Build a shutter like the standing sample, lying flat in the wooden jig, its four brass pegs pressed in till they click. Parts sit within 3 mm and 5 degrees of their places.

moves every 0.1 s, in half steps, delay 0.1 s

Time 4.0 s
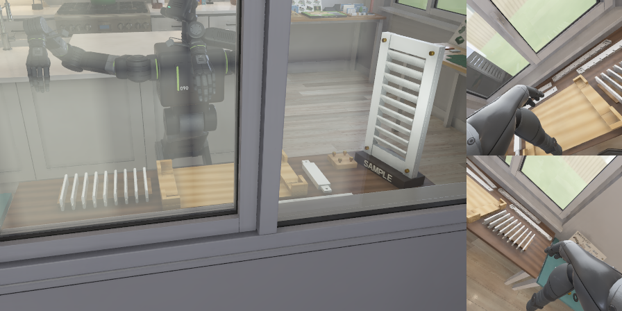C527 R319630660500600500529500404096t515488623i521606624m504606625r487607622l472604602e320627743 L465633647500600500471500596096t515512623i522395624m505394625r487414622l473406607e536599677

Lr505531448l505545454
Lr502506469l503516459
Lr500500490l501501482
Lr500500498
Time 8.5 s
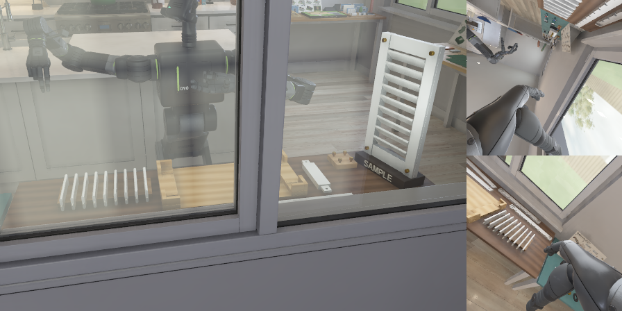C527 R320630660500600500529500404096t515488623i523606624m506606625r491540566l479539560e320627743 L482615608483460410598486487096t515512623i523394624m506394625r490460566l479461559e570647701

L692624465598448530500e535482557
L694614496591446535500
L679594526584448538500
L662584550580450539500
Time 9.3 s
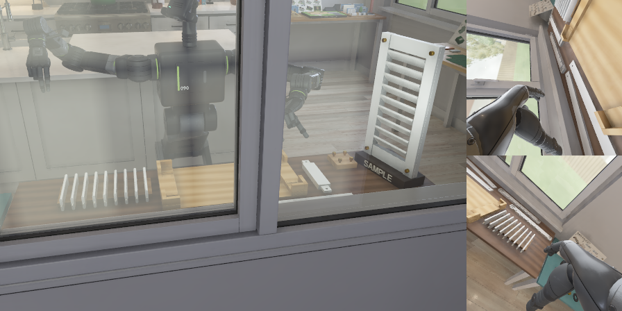C527 R320630660500600500529500404096t515488623i523606624m506606625r491540566l479539560e320627743 L556663616528582451578510561096t515512623i523394624m506394625r490460566l479461559e583637727

L560518578545470533500
L547510572536474530500
L537502563531478526500
L528500554526484523500
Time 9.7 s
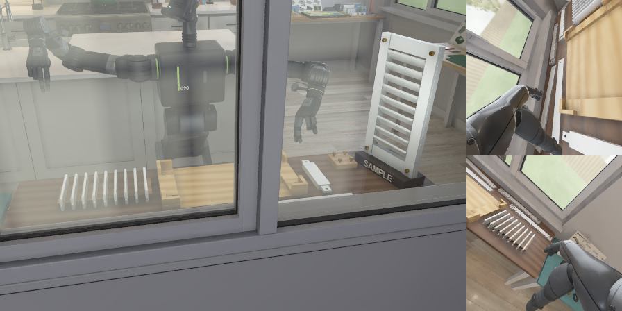C527 R320630660500600500529500404096t515488623i523606624m506606625r491540566l479539560e320627743 L567666632516597480563506578096t515512623i523394624m506394625r490460566l479461559e585636733

L522498544521488519500
L516498533517490515500
L510498523512492508500e502490512
L506498511507496505500e501492504
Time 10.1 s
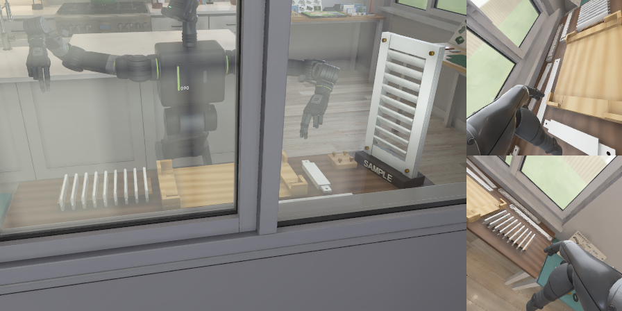C527 R320630660500600500529500404096t515488623i523606624m506606625r491540566l479539560e320627743 L571666644501600498553501585096t515512623i523394624m506394625r490460566l479461559e585634739

Le500498500
L500500497
hold
hold
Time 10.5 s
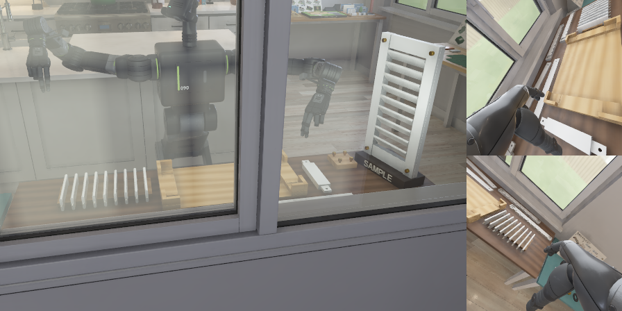C527 R320630660500600500529500404096t515488623i523606624m506606625r491540566l479539560e320627743 L572666645500600500553500585096t515512623i523394624m506394625r490460566l479461559e585633739

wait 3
L502500496
hold
hold
R503500495i500498501 L502500499i500502501
R510506484t500506501i500491501m500494500 L507506502499504498500t500494501i500509501m500506500
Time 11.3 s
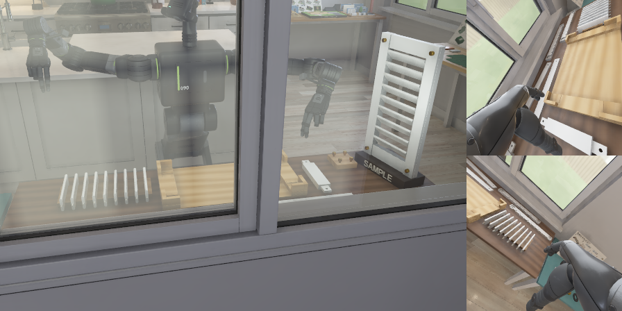C527 R320630660500600500529500404096t515488623i523606624m506606625r491540566l479539560e320627743 L572666645500600500553500585096t515512623i523394624m506394625r490460566l479461559e585634739

R518516468t500511501i500486501m500488500 L512512508493510495500t500489501i500514501m500512500
R529528446t500512501i501488500m500488500 L521520517491518492500t500488501i500512500m500512500
R538536429500502500500t500513500i501490500m500488500 L527526522488524489500t500488500i501510500m500512500
R545542418t500512500i500490500m500488500 L530530525484526487500t500490500i501504500m500510500
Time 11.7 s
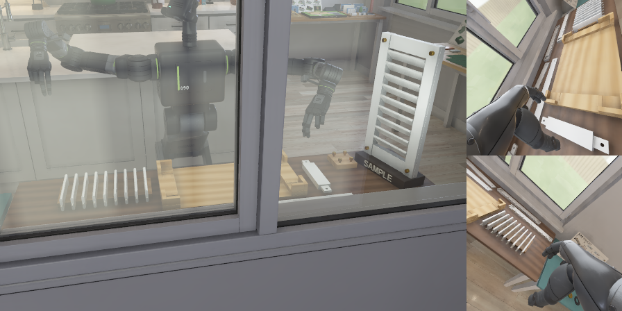C527 R323634654500600500529500404080t515498624i523592626m506595625r491540566l479539560e319627740 L574668647504600496559501581080t515502624i523408626m506405625r490460566l479461559e586634742

R547544414t500506500i500496500m500490500 L531532526483528485500t500494500i500504500m500505500
R547544414t500505500i500496500m501495500 L532532528484530487500t500498500i499500500m501500500
R548544416498502501500t500505500 L532532528484530487500t500491500i499505500m500504500r500500499l500500499
R548546413t501517499i499491500m500494499r499500498l500500498e492500429 L532532528483530485500t500498500i500501500m500502500r499500500l500500501
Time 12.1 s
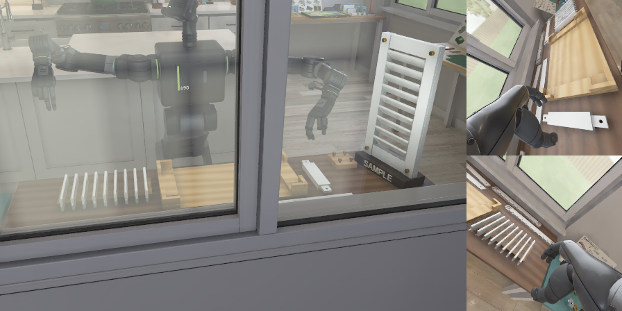C527 R333644634500600500528500404058t515510624i524583626m506583625r491540566l479539560e316625725 L582676653512597481576504564064t515492624i523414626m506413625r490460566l479461559e585634751

R547546414500502500500t500502500i500499500m500498500r499500500l500499500 L532532528485528484500t500492500i500504500m500505500r500500499l501500500
R547546411t500497500i500502500m500501500 L531532526486528486500t500503500i501499500m500499500r500500501l500500501
R548544413l500500501 L529528523486526488500m500499500
R547544414498502501500m500501500 L522522518491520492500
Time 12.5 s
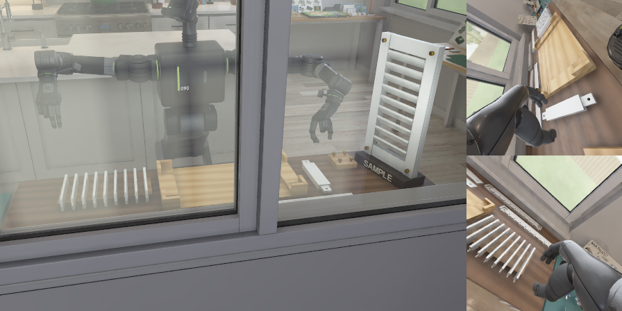C527 R342653618500600501527501404050t515515624i524580626m506581625r490540566l479539560e315625713 L588682657516593468587502549055t515487624i523417626m506417625r490460566l479461559e585634756

R545544415 L514514512495512494500
R547546414497502500500 L508508507498506497500
R547546414
R547546414498502501500
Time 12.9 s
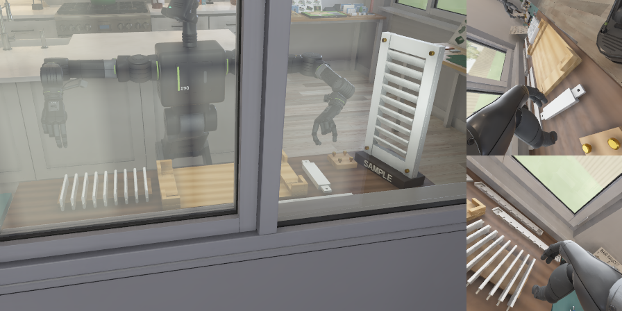C527 R353664597500600500526500403054t515512624i524582626m506582625r490540566l479539560e319628690 L591685660517591461592500540060t515491624i524415626m506415625r490460566l478461560e585634758

R545544415 L502498499
R547544414500502500500
R545544413e546516417
R544544414498502501500e552514420
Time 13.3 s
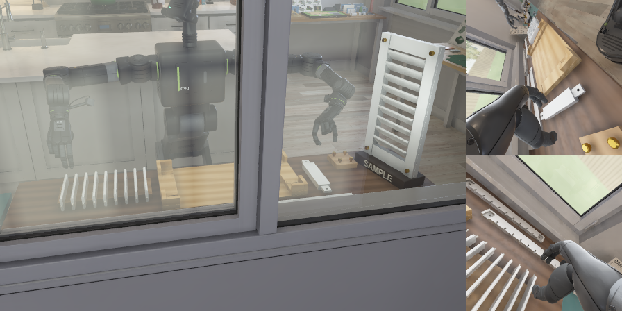C527 R362673581500600501525501403054t515512624i524582626m506582625r490540566l479539560e324632676 L591685660517591461592500540061t515491624i524415626m506415625r490460566l478461560e585634758

R544540417e557520424
R546546417497502500500
R545546415497502500500
R542548418
